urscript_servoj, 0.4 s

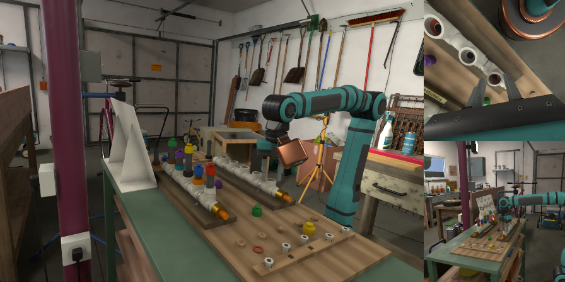R joints 0 -13 109 0 84 -54, 518 -2 92, 0 0 -100, -81 59 0, 39. Camera 1126 525 376, -55 -80 -22, -83 55 6
servoj([0.0046, -0.2353, 1.9095, -0.0009, 1.4643, -0.9488])
rq_move(165)

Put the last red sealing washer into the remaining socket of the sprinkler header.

servoj([-0.0135, -0.2178, 1.8690, -0.0010, 1.4883, -0.8871])
